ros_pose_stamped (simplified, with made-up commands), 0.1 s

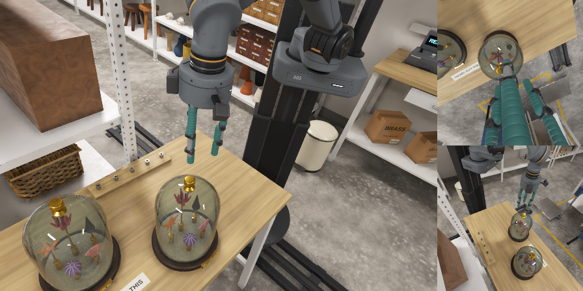R 570 -246 346, 0 0 -100, -96 28 0, 55. Base. Camera 1025 -158 759, -76 -8 -65, -20 97 12
pose: {position: {x: 0.5697, y: -0.2458, z: 0.3457}, orientation: {x: 0.598, y: -0.801, z: 0.001, w: 0.001}}
gripper: {position: 0.0547}
base: {forward: 0.0000, left: 0.0000, turn_left: 0.000}

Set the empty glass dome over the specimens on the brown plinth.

pose: {position: {x: 0.5670, y: -0.2441, z: 0.3517}, orientation: {x: 0.598, y: -0.801, z: -0.002, w: 0.003}}
base: {forward: 0.0001, left: 0.0001, turn_left: 0.000}
